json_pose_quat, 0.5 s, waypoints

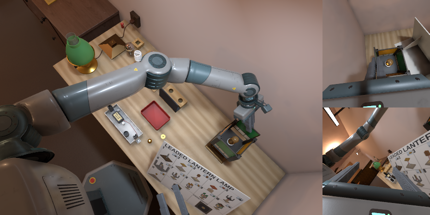R 366 -85 1093, 13 99 4, 51 -3 -86, 128. L 812 -22 1065, 13 -52 -85, -97 -25 0, 4. Base. Camera 334 -27 1927, 19 29 -94, 89 -46 3
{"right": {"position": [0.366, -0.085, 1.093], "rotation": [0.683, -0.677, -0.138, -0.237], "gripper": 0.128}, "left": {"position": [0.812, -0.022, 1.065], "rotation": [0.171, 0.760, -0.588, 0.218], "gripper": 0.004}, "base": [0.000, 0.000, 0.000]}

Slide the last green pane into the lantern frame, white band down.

{"right": {"rotation": [0.682, -0.677, -0.138, -0.237]}, "left": {"position": [0.811, -0.022, 1.005], "rotation": [0.168, 0.761, -0.588, 0.215], "gripper": 0.001}}
